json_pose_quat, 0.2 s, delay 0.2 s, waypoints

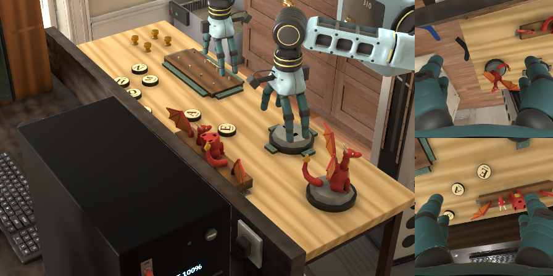R 475 -130 1011, -1 -1 -100, 0 100 -1, 112, tips 19 -66 131, 19 66 131, -19 66 131, -19 -66 131. L 501 321 1097, -1 -1 -100, 0 -100 1, 112, tips 19 66 131, 19 -66 131, -19 -66 131, -19 66 131. Base. Camera 1100 1447 1931, -29 -77 -57, -94 35 -1
{"right": {"position": [0.475, -0.130, 1.011], "rotation": [0.005, 0.000, -1.000, 0.003], "gripper": 0.112, "thumb": [0.019, -0.066, 0.131], "index": [0.019, 0.066, 0.131], "middle": [-0.019, 0.066, 0.131], "ring": [-0.019, -0.066, 0.131]}, "left": {"position": [0.501, 0.321, 1.097], "rotation": [0.004, 1.000, 0.001, -0.006], "gripper": 0.112, "thumb": [0.019, 0.066, 0.131], "index": [0.019, -0.066, 0.131], "middle": [-0.019, -0.066, 0.131], "ring": [-0.019, 0.066, 0.131]}, "base": [0.000, 0.000, 0.000]}

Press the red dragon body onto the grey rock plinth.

{"right": {"position": [0.465, -0.137, 1.016], "rotation": [0.000, 0.000, -1.000, 0.000]}, "left": {"position": [0.490, 0.313, 1.104], "rotation": [0.000, 1.000, 0.000, -0.001]}}
